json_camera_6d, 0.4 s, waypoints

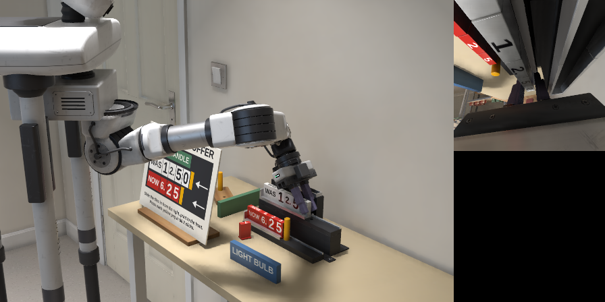R 218 152 1649, 36 91 -19, 79 -19 58, 21. Base. Camera 753, 0 -95 -31
{"arm": {"position": [0.218, 0.152, 1.649], "rotation": [-0.492, 0.362, 0.792, 0.793, -0.190, 0.579], "gripper": 0.021}, "base": [0.000, 0.000, 0.000]}

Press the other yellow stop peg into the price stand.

{"arm": {"position": [0.207, 0.105, 1.634], "rotation": [-0.502, 0.359, 0.787, 0.787, -0.188, 0.588], "gripper": 0.044}, "base": [0.000, 0.000, 0.000]}
